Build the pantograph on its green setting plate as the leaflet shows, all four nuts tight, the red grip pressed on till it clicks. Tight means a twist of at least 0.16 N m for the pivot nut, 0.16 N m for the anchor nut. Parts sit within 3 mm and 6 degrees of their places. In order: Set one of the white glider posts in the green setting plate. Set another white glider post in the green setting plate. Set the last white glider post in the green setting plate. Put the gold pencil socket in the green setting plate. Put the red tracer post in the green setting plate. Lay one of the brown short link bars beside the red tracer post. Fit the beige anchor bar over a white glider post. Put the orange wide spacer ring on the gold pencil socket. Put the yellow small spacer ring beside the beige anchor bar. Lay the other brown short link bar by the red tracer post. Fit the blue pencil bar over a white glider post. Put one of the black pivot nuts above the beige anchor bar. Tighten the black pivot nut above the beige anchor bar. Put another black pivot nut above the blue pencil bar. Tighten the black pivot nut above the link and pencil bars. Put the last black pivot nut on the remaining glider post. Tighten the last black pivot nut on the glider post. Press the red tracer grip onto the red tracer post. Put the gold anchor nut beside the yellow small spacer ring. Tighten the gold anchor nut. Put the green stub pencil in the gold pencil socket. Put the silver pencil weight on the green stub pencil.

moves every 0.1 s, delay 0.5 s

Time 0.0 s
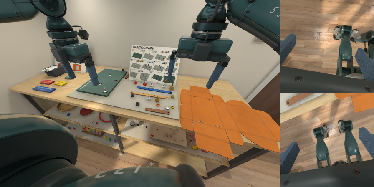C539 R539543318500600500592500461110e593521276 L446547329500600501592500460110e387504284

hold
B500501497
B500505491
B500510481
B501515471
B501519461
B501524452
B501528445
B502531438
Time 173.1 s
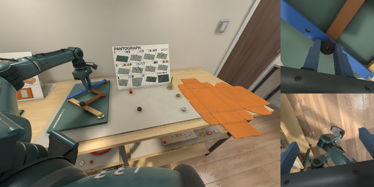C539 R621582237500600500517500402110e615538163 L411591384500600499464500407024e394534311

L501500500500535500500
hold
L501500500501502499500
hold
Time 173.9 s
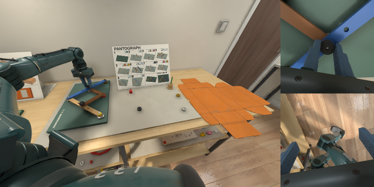C539 R621583237500600500517500402110e615538163 L411591384499600500400499504024e394535311

hold
L500501499500496500500
L500500500500475500500
L500499500500453500500e501497501
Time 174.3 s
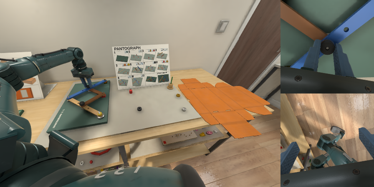C539 R621583237500600500517500402110e615538163 L411591384500600500400500505030e394535311

L500499500500441500500
L500499500500439500500
L500501500500438500500
L500501500500438500500e500498500
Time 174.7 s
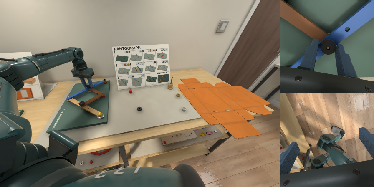C539 R621583237500600500517500402110e615538163 L411592384500600500400500499031e394535311

L500500500500439500500
L500499500500439500500
L500500500500438500500
L500500500500438500500e500498500
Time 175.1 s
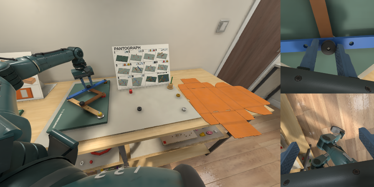C539 R621582237500600500517500402110e615538163 L411591384500600500434500425031e394535311

L500500500500439500500
L500500500500439500500
L500500500500438500500
L500500500499438500500e501499500
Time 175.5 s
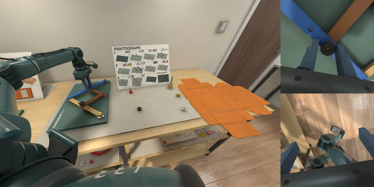C539 R621583237500600500518500402110e615538163 L411591384501600500517500401031e394535311

L500500500500439500500
L500500501500439500500
L500500500500438500500e501496501
L500500500500438500500
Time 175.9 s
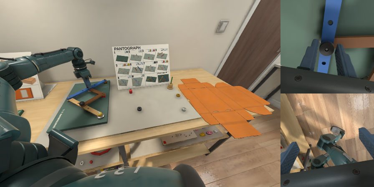C539 R621583237500600500517500402110e615538163 L411591384501600501587500451031e394535311

L500499500500439500500
L499500500500439500500
L499500500500438500500
L500501499500438500500e500498500
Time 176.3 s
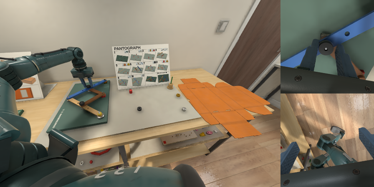C539 R621582237500600500517500402110e615538163 L411591385500600501593499536031e394534311

L500500500500439500500
L501499500500443501484
L500500500500463500500
L500501500500485500500
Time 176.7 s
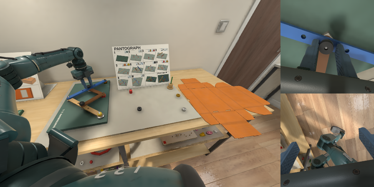C539 R621583237500600500517500402110e615538163 L411591385500600501531499595031e394534311

hold
L500501500500504500500
L500501500500524500500
L500501500500545500500e500499500
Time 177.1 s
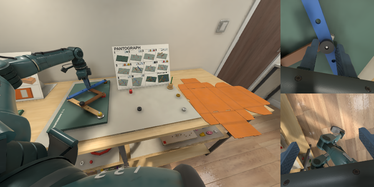C539 R621582237500600500517500402110e615538163 L411591384500600500450500587025e394533311

L500501500500556500500
L500501501500558500500
L500501501500559500500
L500501501500559499500e500500500
